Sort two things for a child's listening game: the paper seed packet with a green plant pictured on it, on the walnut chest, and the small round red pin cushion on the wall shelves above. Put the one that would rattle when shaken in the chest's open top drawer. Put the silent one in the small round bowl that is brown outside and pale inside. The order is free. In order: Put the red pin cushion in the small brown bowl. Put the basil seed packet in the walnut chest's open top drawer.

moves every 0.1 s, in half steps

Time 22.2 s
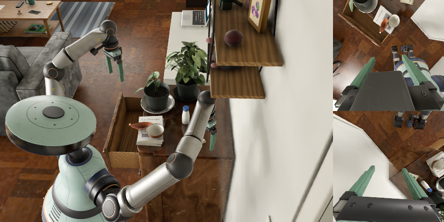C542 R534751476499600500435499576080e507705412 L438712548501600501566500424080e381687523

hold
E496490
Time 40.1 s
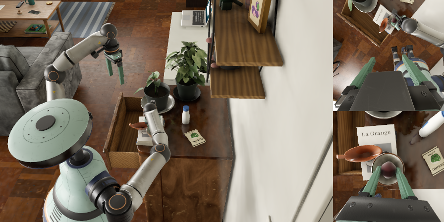C542 R479814560505594535599500484043e489758470 L438716548501600500566500424080e381691523

hold
hold
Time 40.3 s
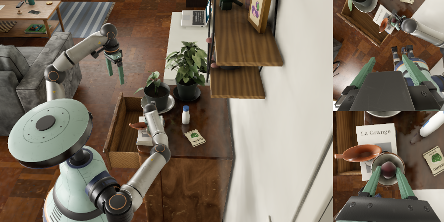C542 R479815560506594535599500484043e489759470 L438716548501600500566500424080e381691523

hold
R500510500
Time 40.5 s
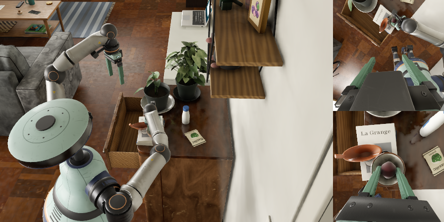C542 R479815560506594535599500484043e489759470 L438716548501600500566500424080e381691523

R500518500
R500514500
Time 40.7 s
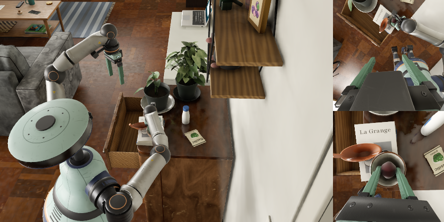C542 R479817560506594534599500484043e488760470 L438716548501600501566500424080e381691523

hold
hold
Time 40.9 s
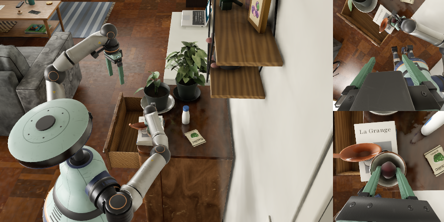C542 R479818560506594534599500484043e488760470 L438716548501600501566500424080e381691523

R499500502500500500510
hold
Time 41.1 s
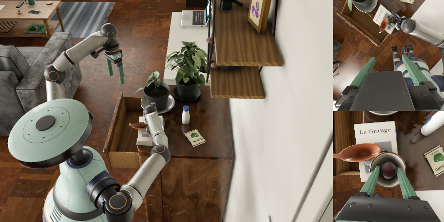C542 R479818560506594534599500484049e488760470 L438716548501600501566500424080e381691523

hold
hold
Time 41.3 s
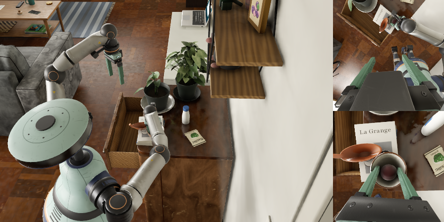C542 R479818560505594534599500484053e488760470 L438716548501600501566500424080e381691523

R501496498 L505500498498500499500
R501478498 L528498489493504491500e511510515
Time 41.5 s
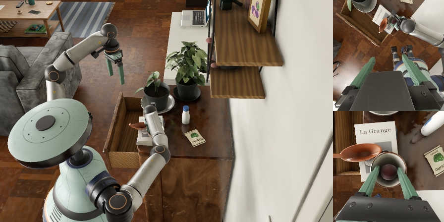C542 R479817560506594534599500484053e488760470 L439716547502600499565498424080e381691524

R501460496e506472496 L558496477487510482500e522518532
R501454487 L593496464479514471500e536528546
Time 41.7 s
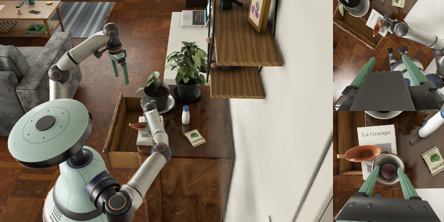C542 R479812560506594535599500484053e489757469 L447715544510599493561489422080e384693527

R503454475 L616496454471516463500e549538551
R507456447 L623498452465514461500
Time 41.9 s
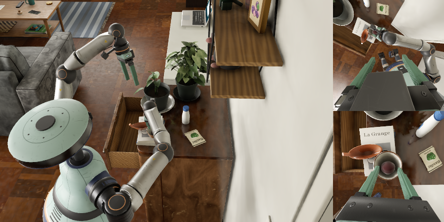C542 R479807556506594535599500484053e492754467 L460715539523595481553471420080e389697532

R510458416 L625500453464510461500
R513458398 L622504454462506460500
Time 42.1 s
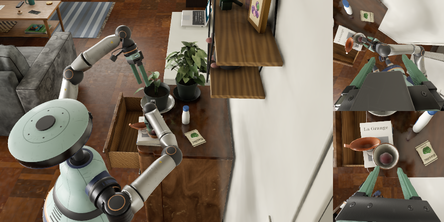C542 R481802546506593535599500484053e501751461 L474715534536587467545453424080e395700535

R512458394 L617512461458502463500
R513458392e563474417 L608520470455496466500e517542539
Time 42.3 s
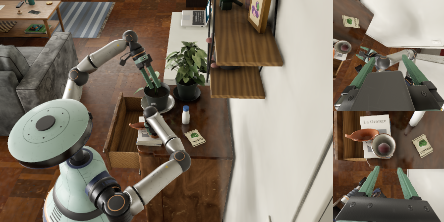C542 R482797534506593535599500484053e509749452 L487716530546576454537436433080e399705539

R514458390e554472414 L601528476456488469500
R513456387 L589536485457480473500
